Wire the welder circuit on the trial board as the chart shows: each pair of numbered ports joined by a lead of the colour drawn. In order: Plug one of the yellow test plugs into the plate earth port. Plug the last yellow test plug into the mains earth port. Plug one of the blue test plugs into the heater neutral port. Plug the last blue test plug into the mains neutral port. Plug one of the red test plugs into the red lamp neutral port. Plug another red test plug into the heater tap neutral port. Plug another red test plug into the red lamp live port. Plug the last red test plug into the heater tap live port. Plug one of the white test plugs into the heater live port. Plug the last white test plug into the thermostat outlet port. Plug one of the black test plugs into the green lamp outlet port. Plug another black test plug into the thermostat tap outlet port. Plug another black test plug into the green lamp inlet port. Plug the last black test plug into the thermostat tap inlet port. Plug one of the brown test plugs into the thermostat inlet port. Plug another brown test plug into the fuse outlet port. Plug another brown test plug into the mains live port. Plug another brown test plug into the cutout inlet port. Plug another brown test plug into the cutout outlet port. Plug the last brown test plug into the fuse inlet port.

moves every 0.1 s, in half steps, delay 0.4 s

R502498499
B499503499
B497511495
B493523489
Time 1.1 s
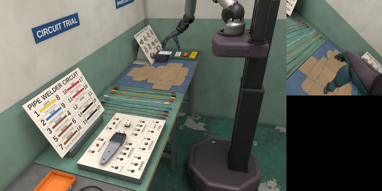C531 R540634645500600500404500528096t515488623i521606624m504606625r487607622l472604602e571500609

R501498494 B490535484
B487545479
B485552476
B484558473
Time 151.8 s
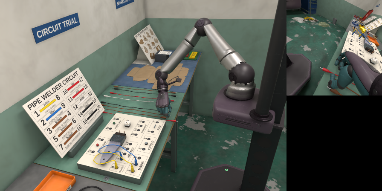C531 R524692524525597493475499403015t517525606i517567608m506544575r490540567l479539559e576582571

Rt500504500
Rt500506498i501494497m501500499r500500499
Rt501512495i502488494m501500497r500500497l500500498
R504504499499504498500t500500501i500501501m501500500r500500501l500500501
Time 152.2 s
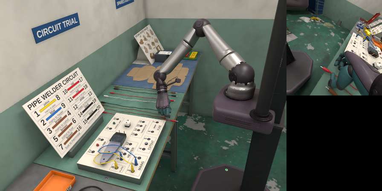C531 R524692524524597495481500402012t518527606i518564608m506543574r490540566l479539559e575582571

R511512497497508495500i499506503m500500501r500500501l500500501
R518526494497512489500
R525538492498516485500
R525544492498516485500t500499500
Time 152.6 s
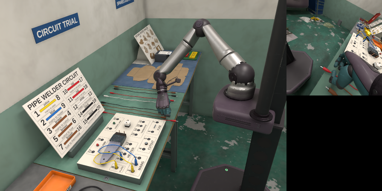C531 R524693524524597495481500402000t518535604i519557605m507543572r490540564l479539558e575582571

R518544494
R511536497499506496500
R505528497
R502518499
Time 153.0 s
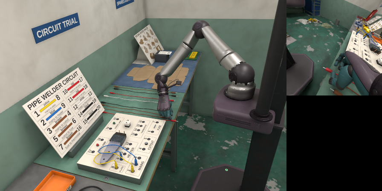C531 R528698523531595491473500404010t517529607i518564608m506543574r490540566l479539559e573586572

R500510498500500500500
hold
hold
Rt500505500i501495500
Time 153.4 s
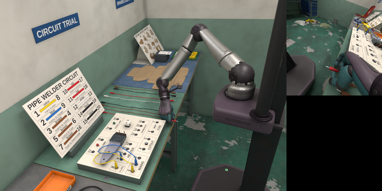C531 R529703522532594490470500405010t517529607i518564608m506543574r490540566l479539559e572590573

hold
Ri500495500
Ri500495500
Ri500495500
Rt499502500i500495500
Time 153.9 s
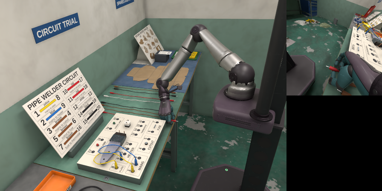C531 R529704522533594490470500405007t518531606i518562608m506543574r490540566l479539559e572590573

Rt499499500i500499500
Rt500502499i501498499m500500499r500500499l500500499
Rt500505497i501495497m500500497r500500497l500500497
R504500501t500507497i501494497
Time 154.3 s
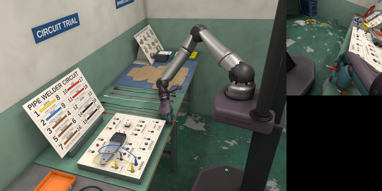C531 R529704522532594490470500405001t518534606i519557608m506543574r490540566l479539559e572590573

Rm500500497r500500497l501500497
R502494500t500507497i501493497m500500497r500500497
R502488500t501505498i501495498m500500497l501501498
R502480500t500502499i500497499m500500497r500500497l500500498
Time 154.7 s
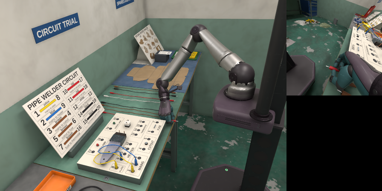C531 R529704522532594490470500405000t518535605i519555607m507543572r490540564l479539558e572590573

R502474499m500500497l500500498
R502470499r500501498l500501498
R502470499m500501498
R502478500
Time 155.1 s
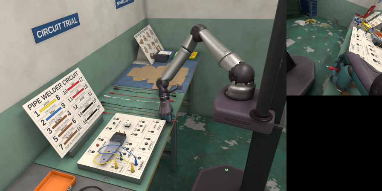C531 R529703522532594490470500404000t518535606i519555608m507543568r490540561l479540555e572589573

Rt501503499r499502499
R500494500
hold
hold
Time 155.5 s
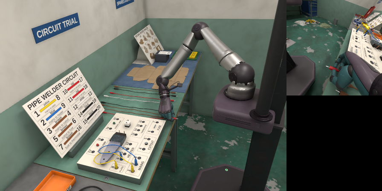C531 R529698522532594490470500404000t518535606i519555608m507544565r490541558l479541553e574585572

hold
R502480500500498506500
R502456500500494515500
R502424500501488527500m500500501r500500501l500500501
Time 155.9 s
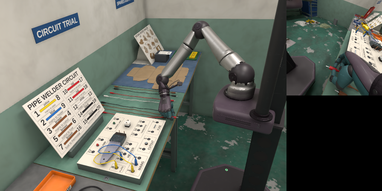C531 R529697522532594490470500404000t518535606i519555608m507544565r490542558l479541552e574585572

R500400500501484535500
R500386502502482542500t500502499
R501380502503482544500t500503499m500500501
R501380502503482544500
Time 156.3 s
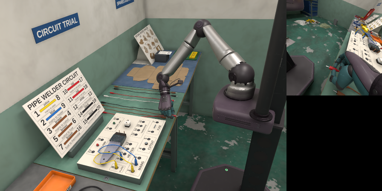C531 R528691522526596491473498404000t518535606i519555608m507544565r490542558l479541553e578581572

R501380502501482544500t501504498i501496498m500500499r500500499l500500499
R500382502501482544500t501505498m500500498r500501498
R499380504501482544500i501495497l500501498
R499380504503482544500t500506497m500501498r500501498
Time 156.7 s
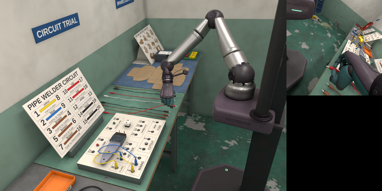C531 R527672523503600494484495401000t518535606i519555608m507544566r490542559l478541553e595568568

R499380504501480544500
R500382502501480544500t500506497i501494497
R499382504501482544500
R499382504503482544500
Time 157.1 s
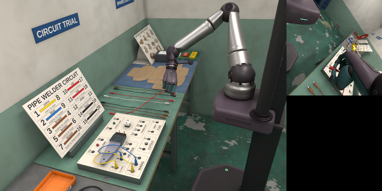C531 R526652524478597495496494400000t518535606i519555608m507545564r490543557l478542551e612562564

R499384504501482544500e572514491
R499400504501484537500
R494420507501486531500
R465444516499490529500
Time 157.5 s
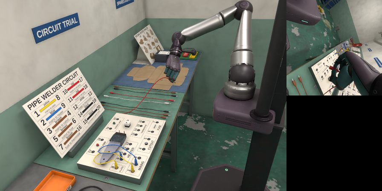C531 R525633524455589493508496400000t518535606i519555608m507545563r490543556l478542551e626561561

R436462527495490528500t501505498
R411474535493492527500t501503499i501497499
R402478539493492527500m500499501r500499501l501499501
R399480541495492530500t500503499m500499502r500499502l501499502
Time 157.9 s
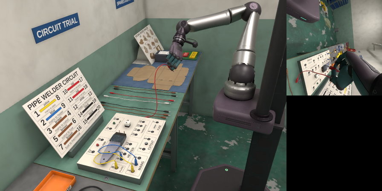C531 R523618525439579490517500401000t518535606i519555608m507545563r490543556l478542551e633564561

R402480539495492530500i500497498m500499503r500499502e426548548
R416484533496494526500i500496498
R434484525497496520500i500497498
R462476513
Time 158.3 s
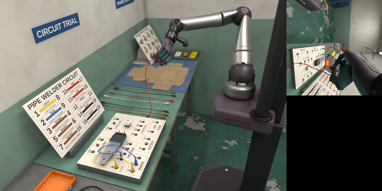C531 R507613531428568483522499402000t518535606i519555608m507545564r490542557l478541552e623572571

R484468506r500500501
R496460501
R500458498500500502500m500500501l500500501
R500456498
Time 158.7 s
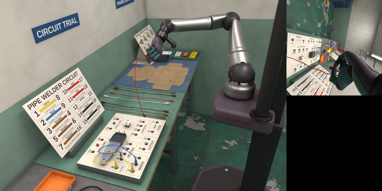C531 R494610536421558479525499403000t518535606i519555608m507544566r490542558l478541553e613578576

R502458499
R502470499
hold
hold
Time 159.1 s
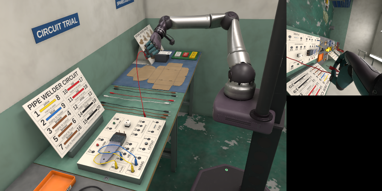C531 R493604536421557479525500403000t518535606i519555608m507544567r490542559l478541554e613576575

hold
hold
R502498499
hold
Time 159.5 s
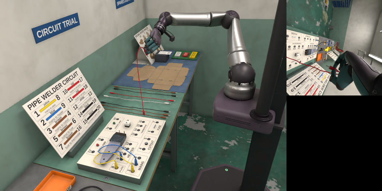C531 R493600536421557479525500403000t518535606i519555608m507544567r490542559l478541554e613575574

hold
R503498497
hold
hold
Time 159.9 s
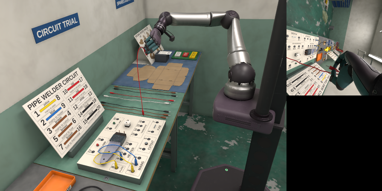C531 R493600536421557479525500403000t518535606i519555608m507544567r490542559l478541554e613575574

hold
hold
Re496514509
Re495530519
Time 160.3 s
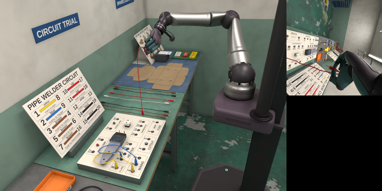C531 R493600536421557479525500403000t518535606i519555608m507544567r490542559l478541554e613574574

Re492540525
hold
hold
hold
hold
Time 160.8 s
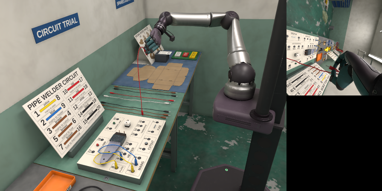C531 R493600536421557479525500403000t518535606i519555608m507544567r490542559l478541554e612578576

R507472496500498500500
R515446489500496500500
R525424482500492500500
R535420476500490500500
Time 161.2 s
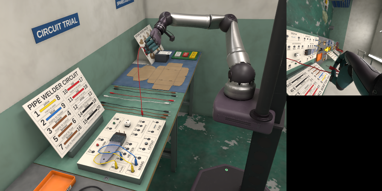C531 R493600536421557479525500403000t518535606i519555608m507544567r490542559l478541554e612580577

R539418467500488500500
R542422457500486500500
R541442444500484500500
R539468434500484500500
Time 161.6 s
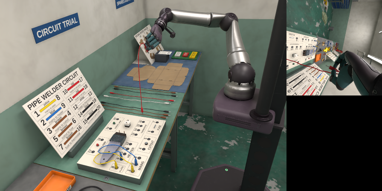C531 R496592534421557477528499404000t518535606i519555608m507544567r490542559l478541554e613576575

R538486421500484500500
R535494410500486500500
R532498397500486500500
R528500387500484500500
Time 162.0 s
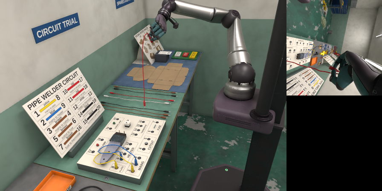C531 R502580527423557471535500406000t518535606i519555608m507544567r490542559l478541554e614573573

R518500379500486500500
R509498372500488500500e468470478
R496498367e458462471
R486498365500494502500e447458464
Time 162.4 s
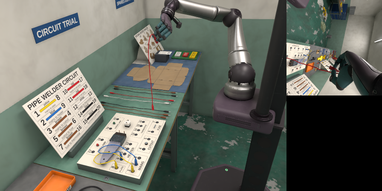C531 R508579512426557465543500410000t518535606i519555608m507544567r490542559l478541554e614571571

R479498369t501504498
R475498376i501496498m500500499r500500499l501500499
R474498388t501505498i501495498m500500498r500500498l500500498
R476498399i501495497m500500497
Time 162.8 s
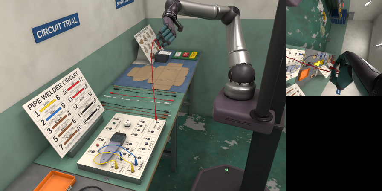C531 R509579491428558460548500412000t518535606i519555608m507544567r490542559l478541554e608565567

R479498412t501506498i501494497m500501498r500501498l500501498
R482498423t501506497m500501498
R485498436t501507497r500501499e466478463
R489498446t500506498
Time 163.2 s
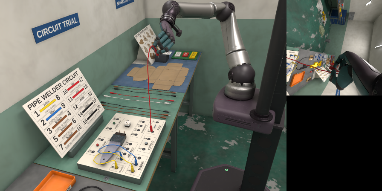C531 R504579470429557460549500413000t519535606i519555608m507544565r490542558l478541553e597559560

R492498459t500504499i501496498
R495498470t500503499i500497498m500499502r500499501l500499501
R498498483r500499502l501499502
Rm500499503
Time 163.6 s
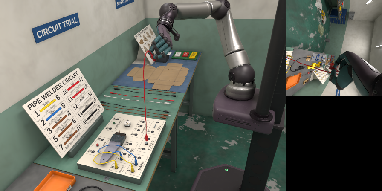C531 R500579458429557459549500413000t519535606i519555608m507545563r490543557l478542551e591555554

hold
hold
hold
hold
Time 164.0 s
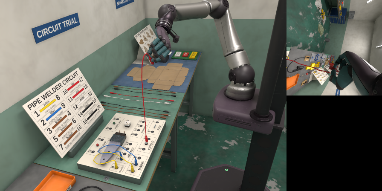C531 R499579453429557459549500413000t519535607i519555608m507544565r490542558l479541553e589554552

hold
R504498501
hold
hold
